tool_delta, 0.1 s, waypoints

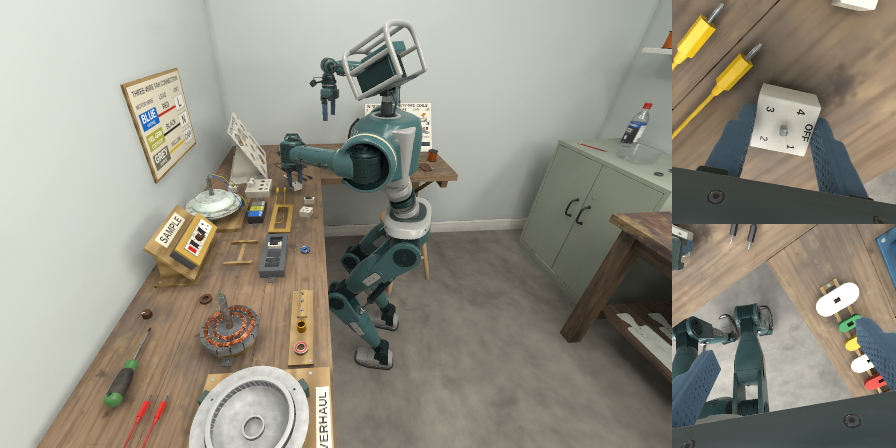R -32 355 1499, 0 100 0, 28 0 96, 110. L -198 640 1355, -1 100 0, 77 1 63, 44. Base. Camera 675, 0 54 84, 100 0 0

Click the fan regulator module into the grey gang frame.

R500500500 L483485448499500500489 B500500500
